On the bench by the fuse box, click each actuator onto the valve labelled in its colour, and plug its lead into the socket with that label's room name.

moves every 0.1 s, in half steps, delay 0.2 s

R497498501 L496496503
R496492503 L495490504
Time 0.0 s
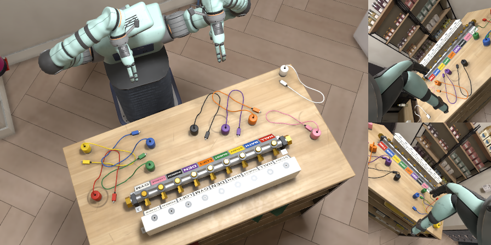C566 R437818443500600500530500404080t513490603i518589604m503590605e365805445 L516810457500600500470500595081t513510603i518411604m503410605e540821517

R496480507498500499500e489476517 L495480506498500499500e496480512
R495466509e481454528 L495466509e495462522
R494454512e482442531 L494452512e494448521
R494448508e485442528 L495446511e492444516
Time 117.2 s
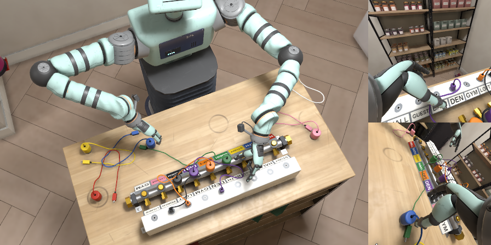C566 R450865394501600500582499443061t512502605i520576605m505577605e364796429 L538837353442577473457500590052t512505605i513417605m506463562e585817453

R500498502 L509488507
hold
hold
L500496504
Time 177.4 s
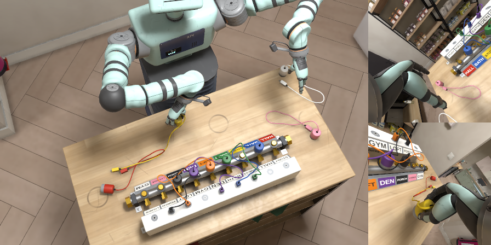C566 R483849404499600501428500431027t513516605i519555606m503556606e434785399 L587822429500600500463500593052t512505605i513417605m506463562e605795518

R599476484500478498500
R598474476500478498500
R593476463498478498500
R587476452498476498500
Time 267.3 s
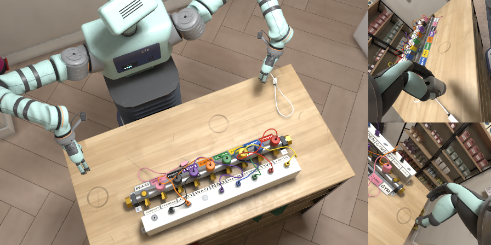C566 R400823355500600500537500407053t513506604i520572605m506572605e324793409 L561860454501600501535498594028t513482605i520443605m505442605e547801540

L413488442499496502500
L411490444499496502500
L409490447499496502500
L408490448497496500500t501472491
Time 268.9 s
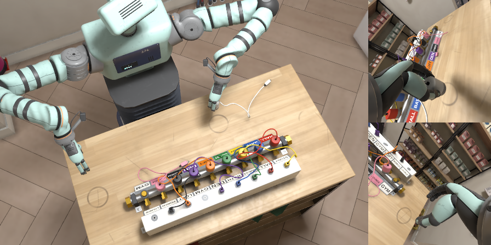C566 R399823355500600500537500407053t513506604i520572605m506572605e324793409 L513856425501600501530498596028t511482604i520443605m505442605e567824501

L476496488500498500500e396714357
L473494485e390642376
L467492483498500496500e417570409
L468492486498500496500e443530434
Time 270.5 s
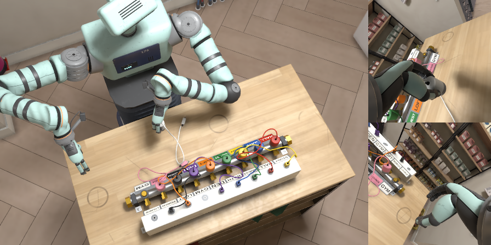C566 R399823355500600500537500407053t513506604i520572605m506572605e324793409 L456854399502600501520498598028t512482604i520443606m505442605e523844429

L446480421499496502500e434484473
L461476412e455456475
L479476407497498500500e477436478
L496474402496496502500e486428483
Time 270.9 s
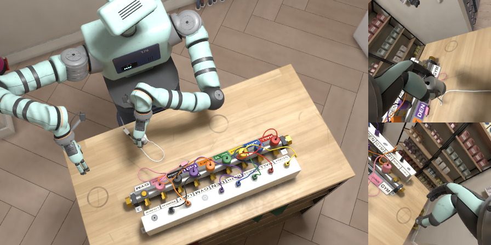C566 R399823355500600500537500407053t513506604i520572605m506572605e324793409 L442850382501600502518498598028t512482604i520443606m505442605e509838422

L509476400496496502500e481444489
L517482399
L520498405
L519516412496500502500
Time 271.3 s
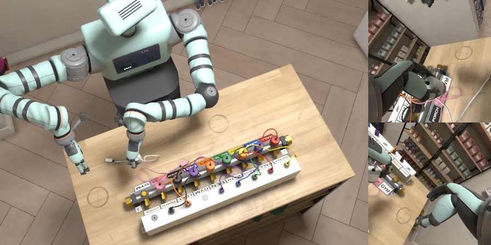C566 R399823355500600500537500407053t513506604i520572605m506572605e324793409 L441846360502600502515498599028t512482604i520443606m505442605e503826419

L518534426
L517546446
L513546466
L508538481
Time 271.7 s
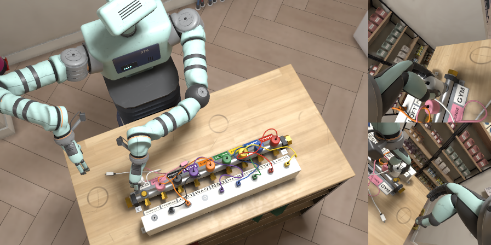C566 R399823355500600500537500407053t513506604i520572605m506572605e324793409 L444852343501600502515498599028t512482604i520443606m505442605e496827418

L505524494
L503508500
hold
L503496503
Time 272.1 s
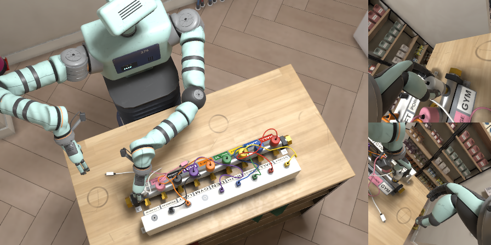C566 R399823355500600500537500407053t513506604i520572605m506572605e324793409 L445860339501600501515499599028t512482604i520443606m505442605e494830418

hold
hold
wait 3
L505496507
hold
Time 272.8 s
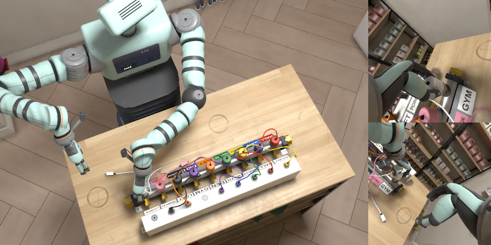C566 R399823355500600500537500407053t513506604i520572605m506572605e324793409 L445860338501600501515499599028t512482604i520443606m505442605e494830418

hold
hold
L500508503500498503500
L499518502499498504500
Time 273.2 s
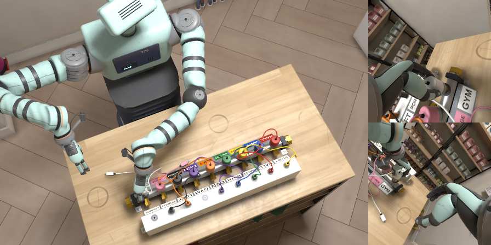C566 R399823355500600500537500407053t513506604i520572605m506572605e324793409 L445860339501600500515499599028t512482604i520443606m505442605e495830418

L499518502
L500514503
L502512504
L502512504t503473491i499515495m500515494
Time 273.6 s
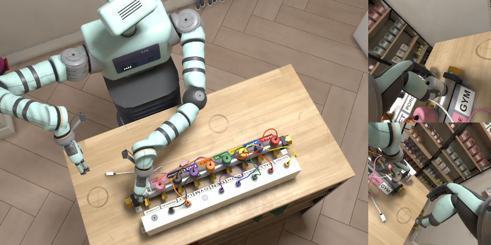C566 R399823355500600500537500407053t513506604i520572605m506572605e324793409 L445865338499600500514500599028t512482604i520443606m505442605e495833419

L502508504
L502508504
L500512503
L500516503
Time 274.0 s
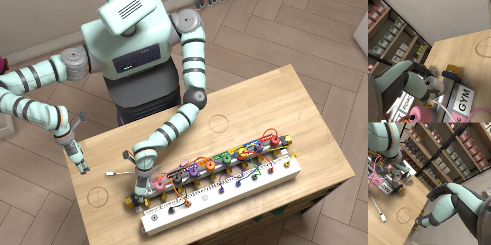C566 R399823356500600500537500407053t513506604i520572605m506572605e324793409 L445866338499600500514500599027t512482604i521444605m506442605e495834419

L500518503
L502522501t503472491i497513496m499513496
hold
hold
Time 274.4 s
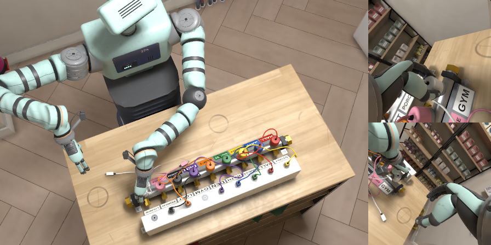C566 R399823356500600500537500407053t513506604i520572605m506572605e324793409 L445867338499600499514501599027t512483604i521444605m506442604e495834419

hold
L502508504
L502496504
L502494504
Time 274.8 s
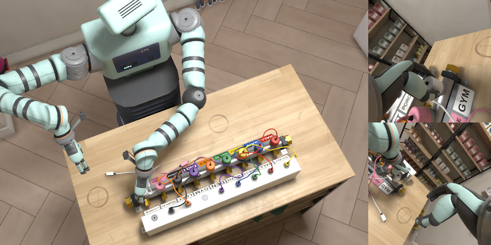C566 R399823356500600500537500407053t513506604i520572605m506572605e324793409 L445867338499600500514500599027t511482604i520443605m505442605e495834419

L502492504
hold
L502492504
hold
